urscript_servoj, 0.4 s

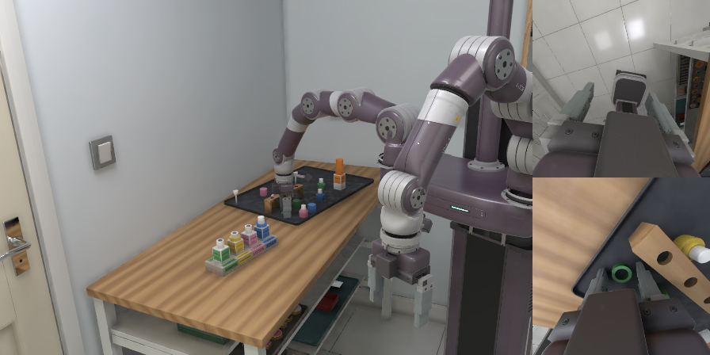R joints 86 76 7 63 0 34 -60, 92 -689 18, 0 -1 -100, -44 -90 1, 52. L joints -2 35 14 95 0 37 2, 482 172 212, 0 0 -100, 0 -100 0, 94. Torso joints 800. Base. Camera 1115 688 742, -53 -78 -32, -81 58 -5
servoj([1.5070, 1.3292, 0.1190, 1.0929, -0.0078, 0.5903, -1.0425]) # right
rq_move(113) # right
servoj([-0.0361, 0.6061, 0.2464, 1.6496, -0.0003, 0.6409, 0.0362]) # left
rq_move(0) # left
set_torso([0.800])
set_base([0.000, 0.000, 0.0000])

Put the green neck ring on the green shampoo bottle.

servoj([1.5071, 1.3359, 0.1153, 1.0843, -0.0106, 0.5979, -1.0402]) # right
rq_move(183) # right
servoj([-0.0365, 0.6063, 0.2464, 1.6495, -0.0007, 0.6410, 0.0370]) # left
